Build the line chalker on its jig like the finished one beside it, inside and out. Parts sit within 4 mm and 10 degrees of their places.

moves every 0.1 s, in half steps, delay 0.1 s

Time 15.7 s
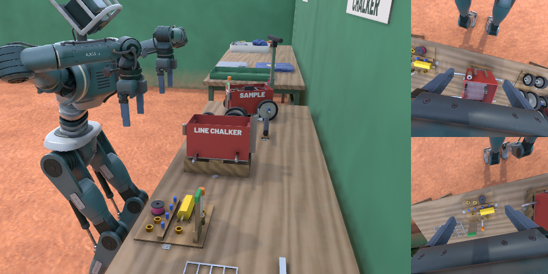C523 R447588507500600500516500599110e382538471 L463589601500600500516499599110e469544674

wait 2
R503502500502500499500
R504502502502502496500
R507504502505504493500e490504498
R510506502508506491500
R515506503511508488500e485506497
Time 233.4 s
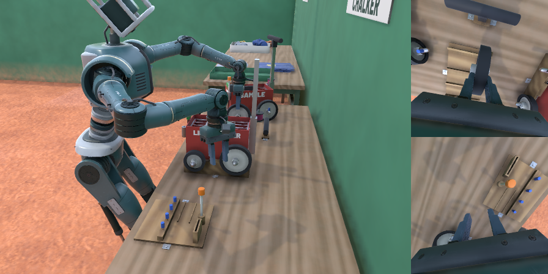C523 R514628511504600493414500449038e454573467 L544636684500600500483500402024e476558704

L508516394
L506516398
L505514407
L504510421
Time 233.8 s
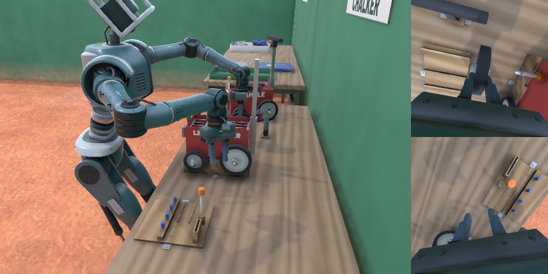C523 R514628511504600493414500449038e454573467 L546640659500600500483500401024e485560692

L503506442
L500502463500498500500e513496476
L500500479e505496488
L499498490e502498496
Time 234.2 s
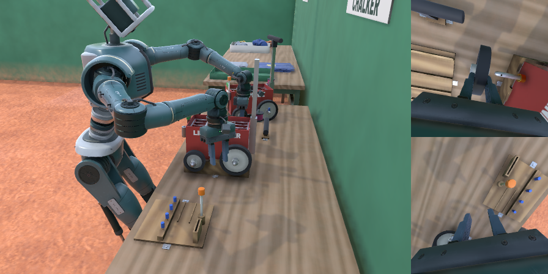C523 R514628511504600493414500449038e454573467 L547642649500600500483500401024e488560687

L499498496e502496496
hold
hold
hold
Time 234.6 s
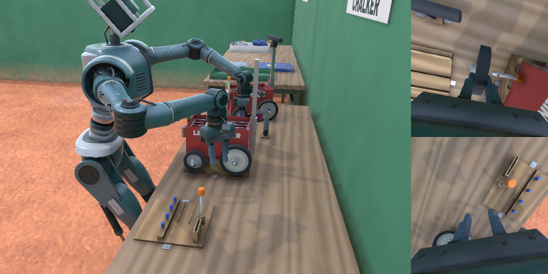C523 R514628511504600493414500449038e454573467 L547642647500600500484500401024e489559686

hold
hold
L499500498
L499498496
L498498494500502500500
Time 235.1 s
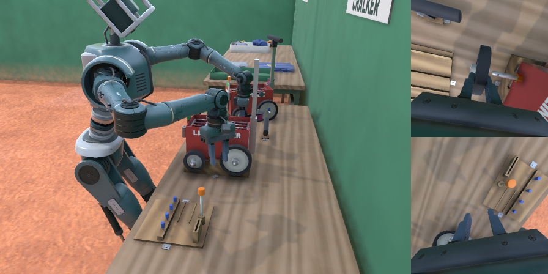C523 R514628511504600493414500449038e454573467 L546642647500600500484500401024e489559686

L498498491
L497498487
L496498480
L495498473
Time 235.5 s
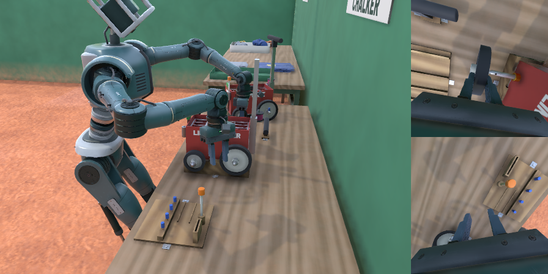C523 R514628511504600493414500449038e454573467 L546642645500600500483500401024e489559686

L493498467
L491500458
L491500452
L490500448
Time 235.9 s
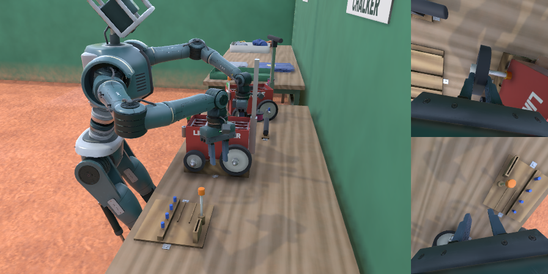C523 R514628511504600493414500449038e454573467 L545642638500600500483500401024e490559683

L488500452
L489500459
L493500467
L493500477
